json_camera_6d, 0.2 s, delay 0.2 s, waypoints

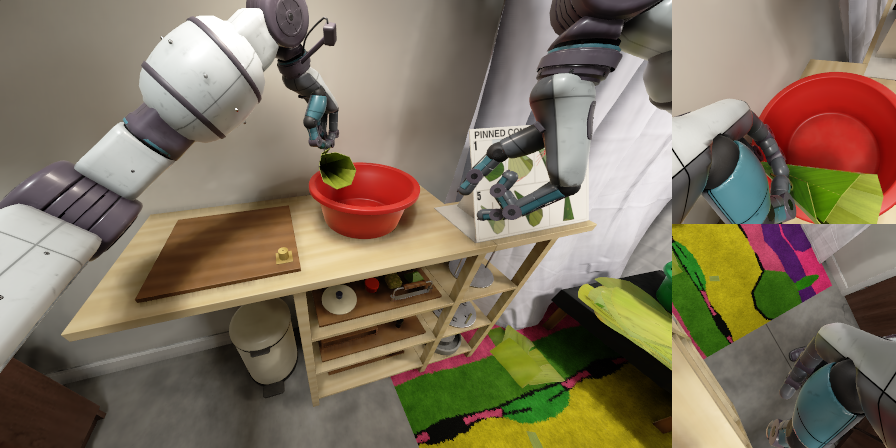R 234 -40 366, -48 47 74, 45 86 -25, 15, tips 22 33 153, 23 83 155, 9 54 93. L -33 -182 552, 0 93 36, -40 33 -85, 0, tips 25 -49 132, 29 -66 135, 9 -56 78. Base. Head 0 36. Camera 403, 0 -81 -58
{"right": {"position": [0.234, -0.040, 0.366], "rotation": [0.751, -0.214, 0.624, 0.449, 0.859, -0.247], "gripper": 0.015, "thumb": [0.022, 0.033, 0.153], "index": [0.023, 0.083, 0.155], "middle": [0.009, 0.054, 0.093]}, "left": {"position": [-0.033, -0.182, 0.552], "rotation": [0.915, 0.148, -0.376, -0.405, 0.332, -0.852], "gripper": 0.000, "thumb": [0.025, -0.049, 0.132], "index": [0.029, -0.066, 0.135], "middle": [0.009, -0.056, 0.078]}, "base": [0.000, 0.000, 0.000], "head": [0.000, 0.620]}

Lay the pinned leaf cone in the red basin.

{"right": {"position": [0.233, -0.040, 0.364], "rotation": [0.751, -0.210, 0.627, 0.445, 0.862, -0.244], "gripper": 0.016, "thumb": [0.022, 0.033, 0.153], "index": [0.023, 0.083, 0.155], "middle": [0.009, 0.054, 0.092]}, "left": {"position": [-0.033, -0.183, 0.552], "rotation": [0.915, 0.144, -0.376, -0.403, 0.328, -0.855], "gripper": 0.000, "thumb": [0.025, -0.054, 0.130], "index": [0.030, -0.059, 0.131], "middle": [0.009, -0.056, 0.078]}, "base": [0.005, -0.003, -0.011], "head": [-0.004, 0.621]}
